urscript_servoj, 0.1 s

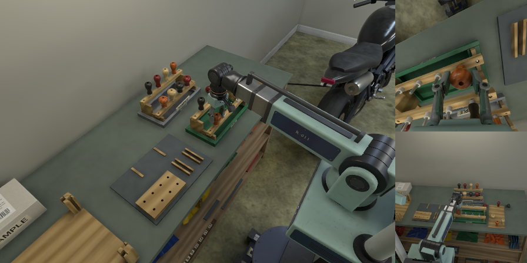R joints 9 93 49 49 0 -92 10, 600 -89 974, 0 0 -100, 34 94 1, 44. Torso joints 685. Base. Camera 210 593 1732, 40 -55 -74, -81 -58 -1
servoj([0.1619, 1.6177, 0.049, 0.049, 0.0044, -1.6137, 0.1816])
rq_move(137)
set_torso([0.685])
set_base([0.000, 0.000, 0.0000])

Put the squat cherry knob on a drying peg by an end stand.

rq_move(105)
set_base([0.000, 0.000, -0.0002])
